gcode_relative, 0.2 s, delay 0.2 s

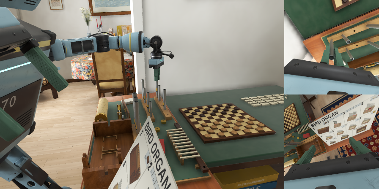R 402 -294 365, 49 11 -87, 3 -99 -11, 110. L 560 536 153, 0 0 -100, -39 -92 0, 14. Base. Camera 561 -511 453, -8 93 -36, 100 7 -5

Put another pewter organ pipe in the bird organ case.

T2 G91 G1 X-12.2 Y-39.5 Z13.6 A0.0 B-0.2 C-4.8 S0.0
